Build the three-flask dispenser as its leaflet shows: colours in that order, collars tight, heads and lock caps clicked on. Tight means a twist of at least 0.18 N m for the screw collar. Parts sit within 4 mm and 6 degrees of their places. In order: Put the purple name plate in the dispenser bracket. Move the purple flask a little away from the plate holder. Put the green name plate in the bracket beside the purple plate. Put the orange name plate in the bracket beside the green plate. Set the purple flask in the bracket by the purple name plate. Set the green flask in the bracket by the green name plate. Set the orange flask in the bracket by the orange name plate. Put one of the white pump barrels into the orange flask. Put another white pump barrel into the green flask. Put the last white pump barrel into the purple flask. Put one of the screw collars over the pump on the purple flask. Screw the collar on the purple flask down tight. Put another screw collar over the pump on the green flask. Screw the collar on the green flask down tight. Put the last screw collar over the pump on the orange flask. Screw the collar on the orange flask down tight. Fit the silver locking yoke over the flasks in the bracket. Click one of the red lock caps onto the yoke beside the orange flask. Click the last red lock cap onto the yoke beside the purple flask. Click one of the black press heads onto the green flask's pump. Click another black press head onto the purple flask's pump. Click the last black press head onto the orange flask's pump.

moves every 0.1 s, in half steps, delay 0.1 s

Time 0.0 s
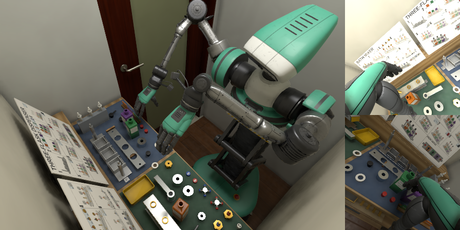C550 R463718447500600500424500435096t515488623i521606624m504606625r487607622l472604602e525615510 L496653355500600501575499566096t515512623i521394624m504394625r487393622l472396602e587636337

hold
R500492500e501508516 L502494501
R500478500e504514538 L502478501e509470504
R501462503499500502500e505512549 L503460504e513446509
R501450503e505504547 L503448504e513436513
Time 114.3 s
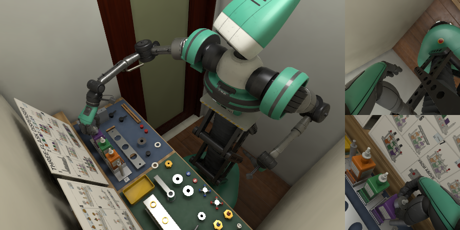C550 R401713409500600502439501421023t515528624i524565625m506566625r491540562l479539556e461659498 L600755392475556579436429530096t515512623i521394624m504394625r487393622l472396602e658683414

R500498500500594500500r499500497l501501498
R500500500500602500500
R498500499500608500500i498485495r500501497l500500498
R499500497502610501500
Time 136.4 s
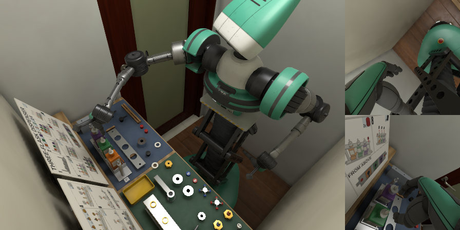C550 R416700397498600501434498575042t515518624i524575626m507575626r490540565l479539559e454651460 L600755392475556579436429530096t515512623i521394624m504394625r487393622l472396602e658683414

R567506453498462499500e498478493
R564508456499462497500e500488489
R561508457501462498500
R559510458501462498500
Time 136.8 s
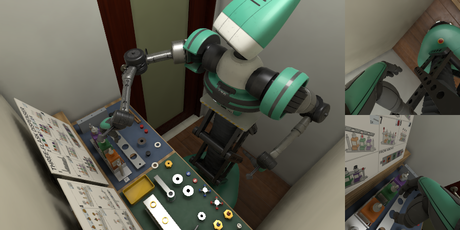C550 R430701386498600501416498554042t515518624i524575625m507575626r490540566l479539559e454649457 L600755392475556579436429530096t515512623i521394624m504394625r487393622l472396602e658683414

R556508459500462500500
R555510463500462500500
R555510463500462500500
R554510465499462497500e503496486
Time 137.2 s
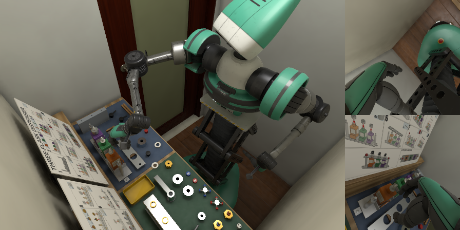C550 R442703378498600501404498527042t515518624i524575626m507575626r490540566l479539559e455650454 L600755392475556579436429530096t515512623i521394624m504394625r487393622l472396602e658683414

R552510464499462497500
R550508463500462500500
R549510465500464500500
R549510465498464499500
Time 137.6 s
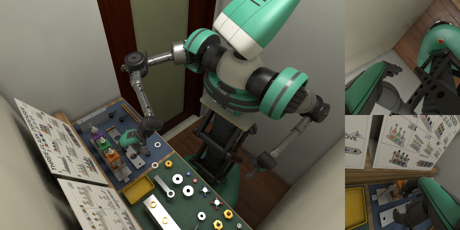C550 R453705370498600501400498499042t515518624i524575626m507575626r490540566l479539559e456650451 L600755392475556579436429530096t515512623i521394624m504394625r487393622l472396602e658683414

R549510465498462499500
R549510467500462500500
R549510467500462500500
R549512467500462500500
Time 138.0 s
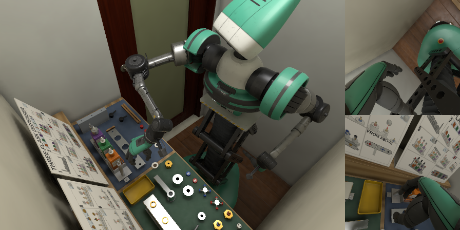C550 R465708361498600501405499468042t515518624i524575625m507575626r490540566l479539559e457651448 L600755392475556579436429530096t515512623i521394624m504394625r487393622l472396602e658683414

R547512466500462500500
R548512464499462497500
R549512465499462497500
R549512467498464499500
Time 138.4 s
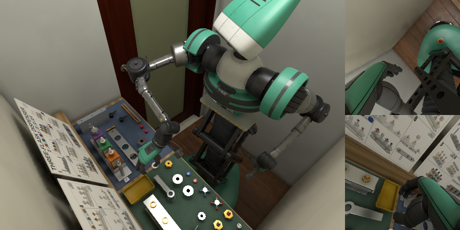C550 R474711354499600501416499446042t515518624i524575625m507575626r490540566l479539559e459653445 L600755392475556579436429530096t515512623i521394624m504394625r487393622l472396602e658683414

R549512465500464500500
R549514465500462500500
R551514466498462499500e510500478
R552516464498462499500
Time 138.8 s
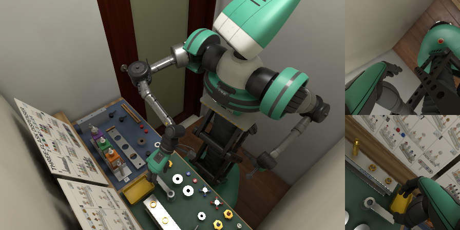C550 R485714347499600501434500424042t515518624i524575625m507575626r490540566l479539559e461654440 L600755392475556579436429530096t515512623i521394624m504394625r487393622l472396602e658683414

R552514464500462500500
R555518463500462500500
R555518461498464499500
R555520461499464497500e523506466
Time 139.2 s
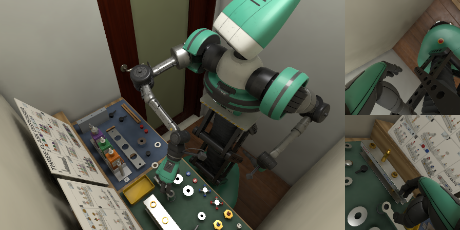C550 R497717338498600500458500409042t515518624i524575626m507575626r490540566l479539559e465656433 L600755392475556579436429530096t515512623i521394624m504394625r487393622l472396602e658683414

R558520460499462497500e527506463
R559522456498462499500e529508462
R564528456500462500500e537512458
R567532453500462500500e545514455
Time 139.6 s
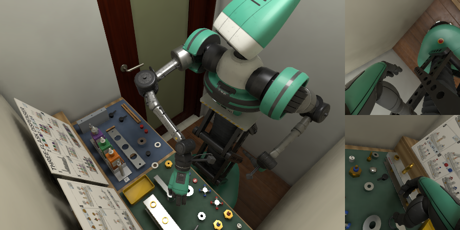C550 R511723328499600501489501401042t515518624i524575625m507575626r490540566l479539559e471657425 L600755392475556579436429530096t515512623i521394624m504394625r487393622l472396602e658683414

R570538451498464499500e552518453
R567546453498468499500
R552544464498474499500e552536470
R532536478498482499500e537538486
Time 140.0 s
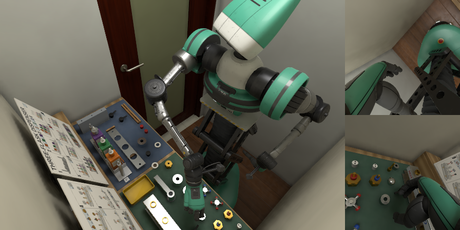C550 R524731319499600500511501401042t515518624i524575625m507575626r490540566l479539559e483662415 L600755392475556579436429530096t515512623i521394624m504394625r487393622l472396602e658683414

R512524492e520526497
Re506512500
hold
hold
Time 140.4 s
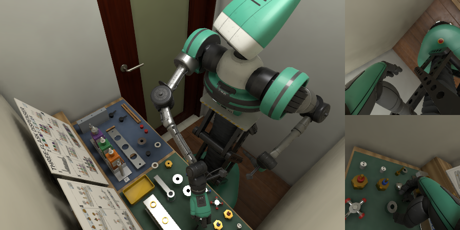C550 R526735317499600500517500401042t515518624i524575625m507575626r490540566l479539559e486666415 L600755392475556579436429530096t515512623i521394624m504394625r487393622l472396602e658683414

R503522503500498500500e507520505
R502546505t500503500i500497500m500497500e515540510
R502554505t500505500i500495500m500494500e521548512
R501544503t500505500i500495500e522542510
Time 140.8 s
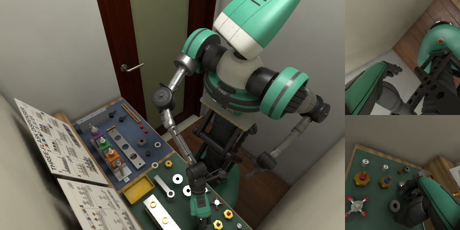C550 R527742318499600500518500402040t515519624i524574626m507574626r490540566l479539559e488672417 L600755392475556579436429530096t515512623i521394624m504394625r487393622l472396602e658683414

R499528502t500505500i500494500m500494500e513526505
Rt500504500i500494500m500494500
Rt500504500i499494500m500494500
Rt501500500i499494500m500494500
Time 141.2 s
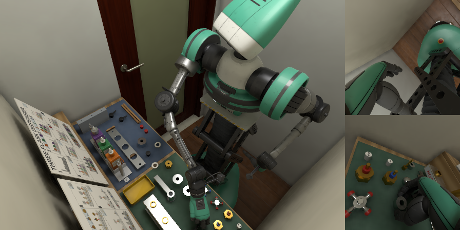C550 R527747318499600500518500402028t515524625i524567626m507566626r490540566l479539559e490676417 L600755392475556579436429530096t515512623i521394624m504394625r487393622l472396602e658683414

Rt501507498i499497499m499497498
Rt502519495i499493498m499494497r500500498l500500498
Rt502530490i499489496m499490495r500500497
Rt502529490i498487496m500488495l501500497
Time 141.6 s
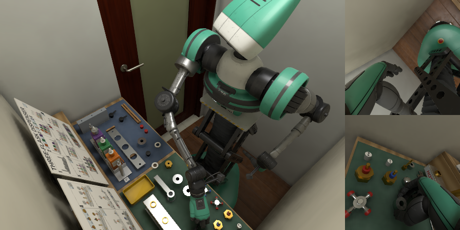C550 R527746318499600500518500402024t516526624i524566626m506565625r490540565l479539558e490676417 L600755392475556579436429530096t515512623i521394624m504394625r487393622l472396602e658683414

R497496501t502528490i498485495m500486494r500500497
R488480508r500500497l501501498
R475464516500502500500l500500498
R452454531500506500500r500500497l500500498
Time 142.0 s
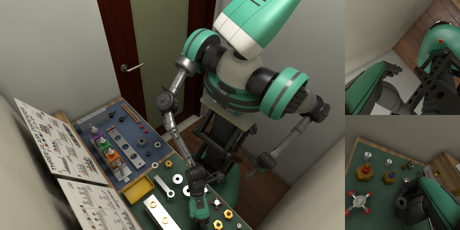C550 R525744319499600500517500402023t515527624i525565625m507565625r490540561l479540555e486674419 L601755392475556579436429530096t515512623i521394624m504394625r487393622l472396602e658683414

R430454544500510500500
R419454551500510500500r500501497l500501498
R418456554500512500500e434476561
R418456554502512501500
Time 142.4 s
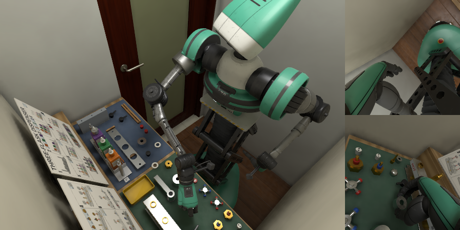C550 R508733330499600499509499400023t515527624i525565625m507565625r490541558l479540553e472671432 L600755392475556579436429530096t515512623i521394624m504394625r487393622l472396602e658683414

R418458554503514499500r499501498l500501498
R418460554503514499500
R418460554503516499500
R418460554503516499500r500502499e463470565
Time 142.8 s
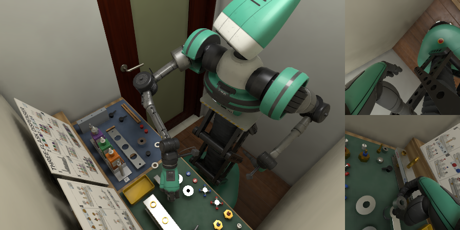C550 R493725340499600500500500400023t515527624i525565625m507565625r490542556l478541551e462666446 L600755392475556579436429530096t515512623i521394624m504394625r487393622l472396602e658683414

R418462554500516500500e468470567
R416462554500516500500e474474569
R416462554502518501500e480474565
R416464554503518499500e483474562
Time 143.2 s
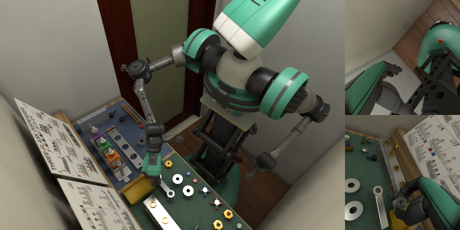C550 R475717352499600500487500401023t515527624i525565625m507565625r490543556l478542551e456660461 L600755392475556579436429530096t515512623i521394624m504394625r487393622l472396602e658683414

R416462552500516500500e488474562
R416466554500516500500e491476563
R416466554500516500500
R416468554502516501500
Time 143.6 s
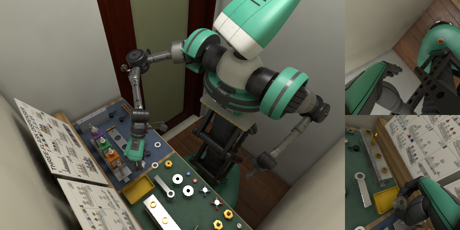C550 R457709364499600500475500403023t515527624i525565625m507565625r490543556l478542551e454655474 L600755392475556579436429530096t515512623i521394624m504394625r487393622l472396602e658683414

R415468556502516501500
R413468555500514500500
R413472555501514498500
R415474556500514500500
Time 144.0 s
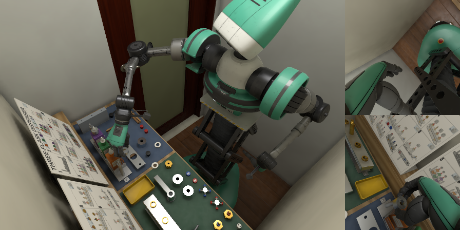C550 R436702378500600500463500407023t515527624i525565625m507565625r490543556l478541551e455651485 L600755392475556579436429530096t515512623i521394624m504394625r487393622l472396602e658683414

R415478556500512500500e506480536
R416486554500510500500
R419496551502510501500
R440512540502508501500
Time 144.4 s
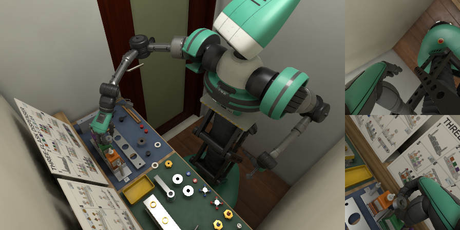C550 R420698389500600500456500410023t515527624i525565625m507565625r490543556l478541551e456648492 L600755392475556579436429530096t515512623i521394624m504394625r487393622l472396602e658683414

R460520526
R483514511500502500500
R495504502
hold
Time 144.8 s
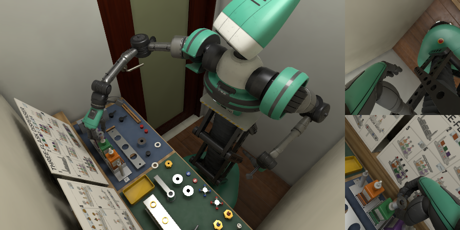C550 R413701393500600501453501412023t515527624i525565625m507565625r490543556l478541551e457649493 L600755392475556579436429530096t515512623i521394624m504394625r487393622l472396602e658683414

hold
hold
hold
R503500499
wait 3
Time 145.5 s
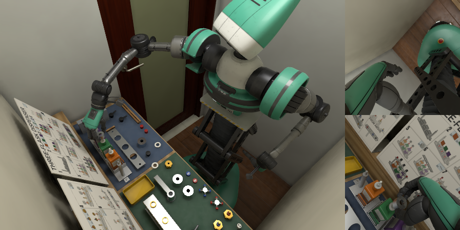C550 R413702393500600501453501412023t515527624i525565625m507565625r490543556l478541551e457649493 L600755392475556579436429530096t515512623i521394624m504394625r487393622l472396602e658683414

R500506500498500499500
R500514500t504527491i497485495m499487495
R499520502
R498522499
R498524499
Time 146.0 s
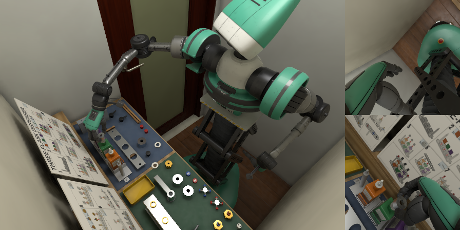C550 R413705393500600500453500412023t515527624i525565625m506564625r490543556l478541551e457650493 L600755392475556579436429530096t515512623i521394624m504394625r487393622l472396602e658683414

R500524500
R500514500
R500504500
hold
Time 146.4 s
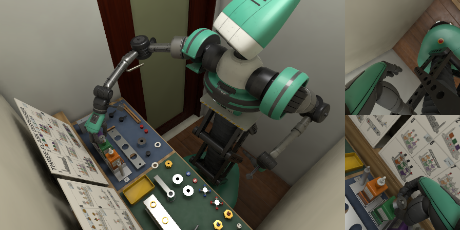C550 R413709393500600500453500412023t515527624i525565625m506564625r490543556l478542551e457651492 L600755392475556579436429530096t515512623i521394624m504394625r487393622l472396602e658683414

hold
R499500502495500502500
R499500504486498508500
R502502507481500510500
R505502510481500510500
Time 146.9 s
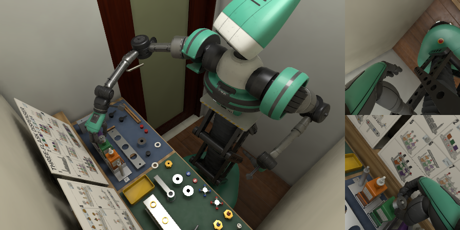C550 R413709393497600494454493411023t515527624i525565625m506564625r490543556l478542551e458651497 L600755392475556579436429530096t515512623i521394624m504394625r487393622l472396602e658683414

R505504510485500505500
R502504505493500502500
R500506500
R498502495
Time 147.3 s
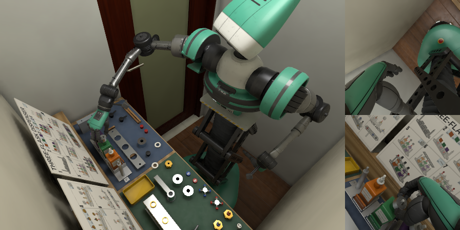C550 R414710395493599485454484413023t515527624i525565625m506564625r490543556l478541551e460651500 L600755392475556579436429530096t515512623i521394624m504394625r487393622l472396602e658683414

R496500492503500499500
R495498490505500498500
R495500490510500495500
R496500494510500495500t503527490i496484494
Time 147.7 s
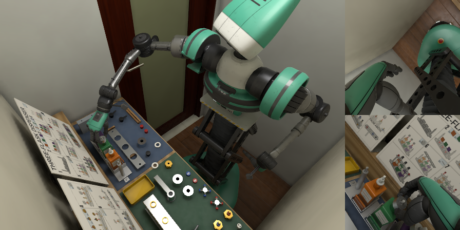C550 R413710393494599488454487412023t515527624i525565625m506564625r490543556l478541551e458652497 L600755392475556579436429530096t515512623i521394624m504394625r487393622l472396602e658683414

R499500497508500495500
R500502500508500496500
R502504501510500497500
R500504500515500493500
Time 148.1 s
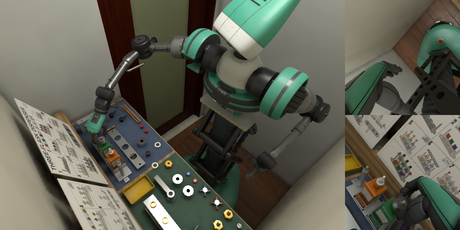C550 R413711393498600495454494411023t515527624i523565625m506564625r490543556l478541551e458652494 L600755392475556579436429530096t515512623i521394624m504394625r487393622l472396602e658683414

R500502500514516492500
R502500501505542498500
R503502503499568502500t502528490e498492499
R503500503497584503500
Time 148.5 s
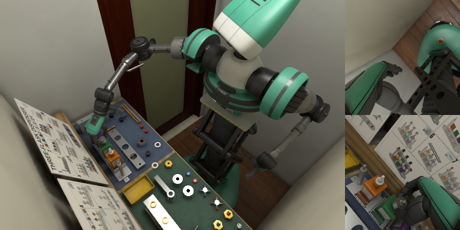C550 R413711394501600501436502423023t515527624i523565625m506564625r490543556l478542551e457651491 L600755392475556579436429530096t515512623i521394624m504394625r487393622l472396602e658683414

R500498500497592503500
R501500496499594502500
R502502494500598500500
R501504496500604500500
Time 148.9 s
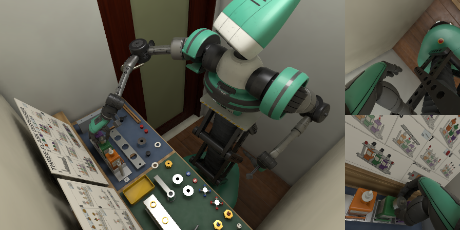C550 R413711393499600499402499479023t515527624i523565625m506564625r490543556l478541551e455654481 L600755392475556579436429530096t515512623i521394624m504394625r487393622l472396602e658683414

R501506498502606501500
R501506498503606499500e506516393
R503506499501598498500
R503502499501584498500
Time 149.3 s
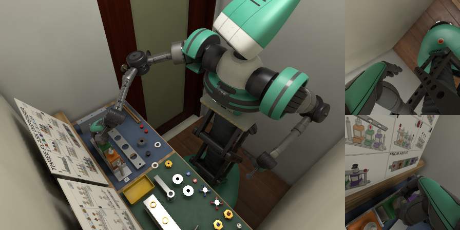C550 R413712393498600499416499554023t514527624i523565625m506564625r490543556l478541551e456658461 L600755392475556579436430530096t515512623i521394624m504394625r487393622l472396602e658683414

R504502500503558499500
R503502499503528499500
R503502499
hold
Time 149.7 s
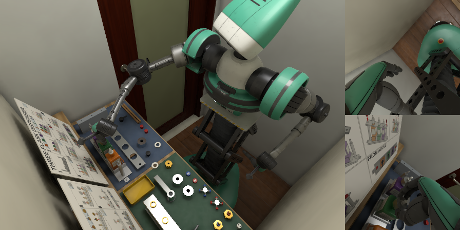C550 R413712393497600501439498579023t514527624i523565625m506564625r490543556l478541551e458660453 L600755392475556579436429530096t515512623i521394624m504394625r487393622l472396602e658683414

hold
Rt501518495i499490497m500492497
R501502498498502499500t500504499i500498499m500498499
Rt500499500i500501500m500501500
R500502500501494498500t500499500i499501500m500501500
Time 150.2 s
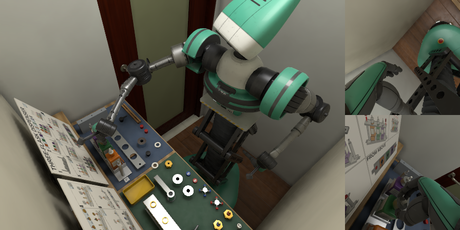C550 R413712393497600500440498580026t514525624i524566625m506565625r490543556l478541551e458660453 L600755392475556579436429530096t515512623i521394624m504394625r487393622l472396602e658683414

R500502500501462498500t500498500i499502500m500502500
R500500500500428500500t500498500i500502500m500502500e483488568
R499500502500408500500t500495500i500506500m500506500r500499502l500499501
R499498504500400500500t501497500r500496503l501497503
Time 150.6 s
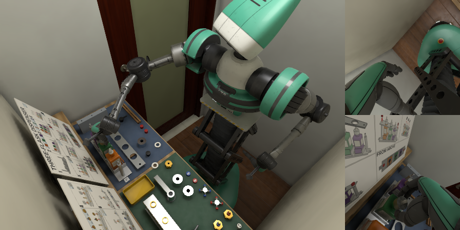C550 R413712393498600500411498545032t514522624i523569625m506569625r490543556l478541551e455658465 L600755392475556579436429530096t515512623i521394624m504394625r487393622l472396602e658683414

R501498503500396500500i500503500r500499505l501498505
R500498500499394502500t501501500m501501500r500499504e501476594
R500498500500394500500r500500506
R500498500500396500500r500499505l500501503
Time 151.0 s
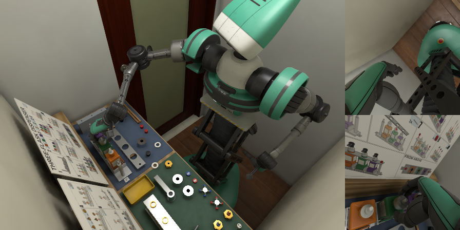C550 R413713393498600501405499470036t515521624i523573625m506572625r490541562l479539556e455654484 L600755392475556579436429530096t515512623i521394624m504394625r487393622l472396602e658683414

R498498499500404500500l500500504
R496498500499410502500r500500502l500500502
R496498500498414499500l500500501
R496496499498418499500l500500501
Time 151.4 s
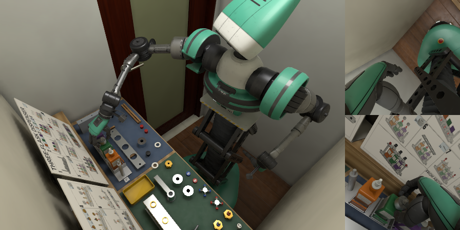C550 R413713393498600501446500416036t515522624i523573625m507572625r490540566l478539559e457652492 L600755392475556579436429530096t515512623i521394624m504394625r487393622l472396602e658683414

R496496499498420499500t500502500i501498500m500497500
R498498499500418500500t500505500i501495500m500495500e493506472
R498500499500416500500m500495500
R498498499499428502500t500504500i500495500m500495500
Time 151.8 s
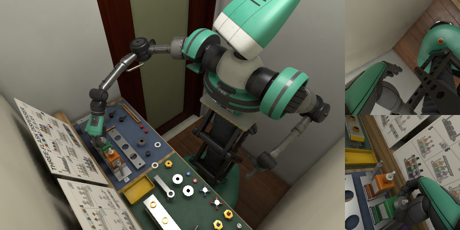C550 R413713393498600501495501400030t515524624i524569625m507569625r490540566l478539560e456653486 L600755392475556579436429530096t515512623i521394624m504394625r487393622l472396602e658683414

R501498498498448499500t500499500i500495500m499500500
R502498501500490500500i500495500m500501500
R500500500500544500500t501511497i499496499m500495498r500500499l501500499
R499500502500576500500t502524493i498493497m500489496r500500497l501500497
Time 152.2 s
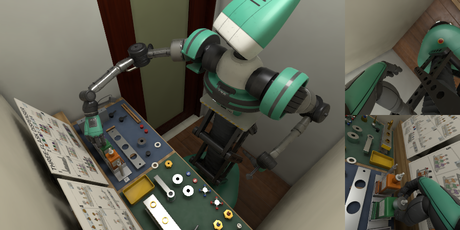C550 R413713393498600500517501401028t515523624i524565626m506568626r490540566l478539560e456654485 L600755392475556579436429530096t515512623i521394624m504394625r487393622l472396602e658683414

R501500503498582499500t503526492i498492497m499488496
R502500501498582499500t504527491i498488496m499487495r500500497l501500497
R501500498500584500500t504529489i498486495m499485494r500500497l501500498
R501500496500586500500l501500498
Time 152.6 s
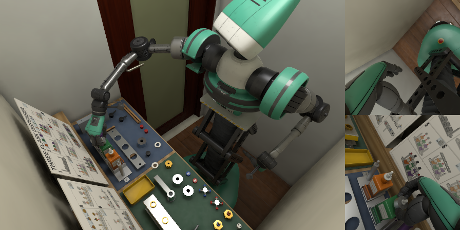C550 R413713393498600501458500409023t515528624i524566625m506566625r490540562l479539556e457651492 L600755392475556579436429530096t515512623i521394624m504394625r487393622l472396602e658683414

R501498498498590499500r500500497l500500498
R500500500498598499500l500500498
R498500499500606500500e490514443
R498500499500610500500i498486496r500501497l500501498
